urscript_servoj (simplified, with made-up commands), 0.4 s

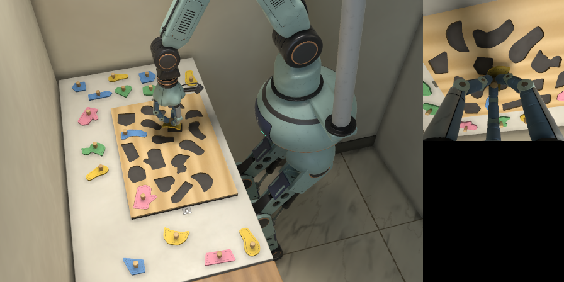R joints 0 17 127 1 28 -52, 362 0 74, 0 1 -100, 64 77 1, 8, tips 0 -11 146, 11 7 146, -11 6 146. Torso joints 268. Base. Camera 516 1021 1103, -18 -65 -74, -96 27 0
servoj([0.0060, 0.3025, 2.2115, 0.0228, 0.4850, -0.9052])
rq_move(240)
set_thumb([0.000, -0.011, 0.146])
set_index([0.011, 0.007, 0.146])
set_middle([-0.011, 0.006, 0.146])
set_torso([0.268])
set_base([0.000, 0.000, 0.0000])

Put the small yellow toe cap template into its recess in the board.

servoj([0.1876, 0.2529, 2.4316, 0.0754, 0.3232, -1.5746])
rq_move(255)
set_thumb([0.000, -0.001, 0.141])
set_index([-0.002, -0.001, 0.138])
set_middle([0.001, -0.001, 0.139])
